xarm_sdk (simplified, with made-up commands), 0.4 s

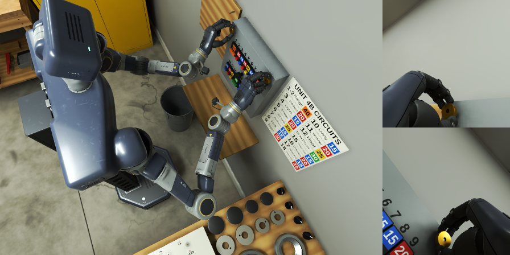R 615 -153 1332, 100 -3 0, 1 37 93, 18, tips 14 30 124, 24 62 126, 6 64 125, -10 41 58, -21 40 53. L 622 114 1331, 100 -3 -1, -2 -46 -89, 18, tips 16 -32 123, 23 -65 125, 5 -66 124, -10 -41 57, -22 -41 51. Base. Camera 141 -443 1989, 20 34 -92, 90 -44 3
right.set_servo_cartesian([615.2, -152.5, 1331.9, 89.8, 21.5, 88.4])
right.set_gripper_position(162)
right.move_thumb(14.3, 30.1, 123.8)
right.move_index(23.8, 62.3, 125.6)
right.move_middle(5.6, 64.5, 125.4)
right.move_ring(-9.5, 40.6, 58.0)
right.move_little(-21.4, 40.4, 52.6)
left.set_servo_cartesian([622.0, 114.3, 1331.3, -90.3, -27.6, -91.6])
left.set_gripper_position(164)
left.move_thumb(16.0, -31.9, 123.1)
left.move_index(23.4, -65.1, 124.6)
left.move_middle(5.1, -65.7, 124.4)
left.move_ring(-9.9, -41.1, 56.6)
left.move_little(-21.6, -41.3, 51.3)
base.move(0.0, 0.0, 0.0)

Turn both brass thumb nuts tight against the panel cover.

right.set_servo_cartesian([615.4, -148.9, 1331.8, 89.7, -30.0, 88.5])
right.set_gripper_position(33)
right.move_thumb(17.3, 48.0, 117.8)
right.move_index(21.8, 52.3, 121.5)
right.move_middle(5.6, 53.4, 120.4)
right.move_ring(-10.5, 41.7, 56.6)
right.move_little(-21.5, 41.7, 51.1)
left.set_servo_cartesian([622.8, 118.0, 1331.7, -90.1, 23.1, -91.8])
left.set_gripper_position(28)
left.move_thumb(18.5, -55.0, 114.0)
left.move_index(22.4, -55.2, 121.7)
left.move_middle(5.4, -54.2, 119.7)
left.move_ring(-10.1, -42.7, 56.0)
left.move_little(-21.5, -41.8, 50.8)
